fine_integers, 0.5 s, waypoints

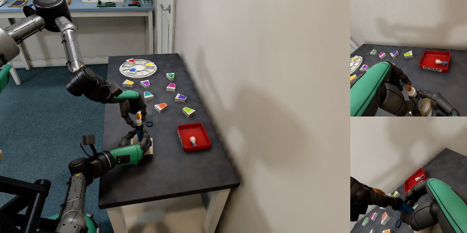R 480 163 879, 33 93 -14, 94 -34 -5, 16, tips 15 30 124, 24 60 126, 5 62 126, -10 43 55, -22 42 51. L 479 174 930, 26 -18 -95, -69 -72 -6, 17, tips 15 -24 124, 15 -69 126, 6 -43 74, -10 -40 66, -21 -39 60. Camera 485 -375 1409, 16 75 -65, 98 -17 4
47985,16318,87938,-15933,-10636,-13382,1594,1493,3015,12439,2380,6024,12556,539,6194,12583,-1027,4270,5540,-2222,4220,5063,47908,17385,93038,28114,-11517,4834,1723,1500,-2415,12428,1527,-6940,12558,612,-4337,7396,-976,-3988,6627,-2091,-3879,5998

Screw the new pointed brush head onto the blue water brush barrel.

47975,16294,87834,-15943,-10634,-13356,110,1860,5714,11437,2109,4336,11867,504,5284,12168,-1061,4213,5571,-2160,4170,5112,47722,17205,92981,31109,-2113,5048,1720,1463,-2364,12429,1537,-6922,12552,602,-4352,7423,-982,-4000,6630,-2062,-3868,5997
